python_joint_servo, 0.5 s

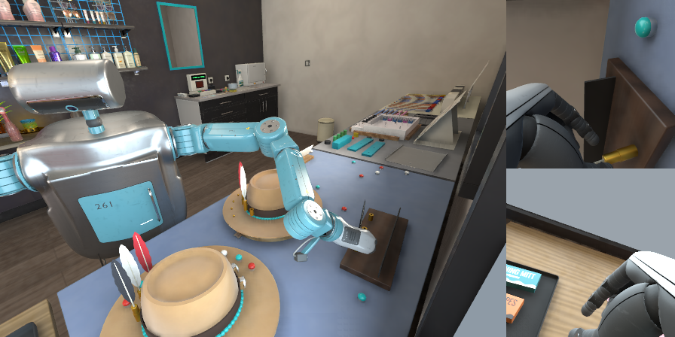R joints 112 70 -70 70 103 -80 3, 581 -454 1052, -4 34 -94, 99 10 0, 9, tips 16 30 124, 16 64 125, 7 44 74. L joints 114 49 -123 77 46 -88 52, 580 555 867, -42 64 -64, -83 -56 0, 13, tips 15 -27 124, 16 -67 126, 6 -43 74. Torso joints 186. Base. Camera 880 127 1320, -82 38 -44, 44 90 -6
right.servo_j([1.951, 1.213, -1.228, 1.221, 1.802, -1.395, 0.059])
right.gripper.move(0.009)
right.move_thumb(0.016, 0.030, 0.124)
right.move_index(0.016, 0.064, 0.125)
right.move_middle(0.007, 0.044, 0.074)
left.servo_j([1.995, 0.864, -2.152, 1.338, 0.799, -1.534, 0.913])
left.gripper.move(0.013)
left.move_thumb(0.015, -0.027, 0.124)
left.move_index(0.016, -0.067, 0.126)
left.move_middle(0.006, -0.043, 0.074)
torso.move(0.186)
base.move(0.000, 0.000, 0.000)

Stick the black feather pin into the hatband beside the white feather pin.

right.move_thumb(0.015, 0.030, 0.124)
left.servo_j([1.978, 0.897, -2.159, 1.353, 0.776, -1.510, 0.926])
